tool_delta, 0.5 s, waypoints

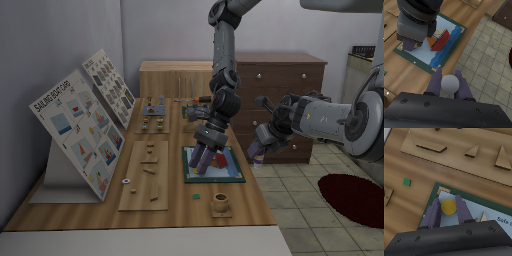R 25 479 941, -39 88 -27, -56 1 83, 35. L 195 411 909, -27 78 57, 90 0 43, 29. Base. Camera 508, 1 35 94, 100 -2 0

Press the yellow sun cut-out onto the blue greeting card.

R503502495500500500507 L500500500500500500487 B500500500
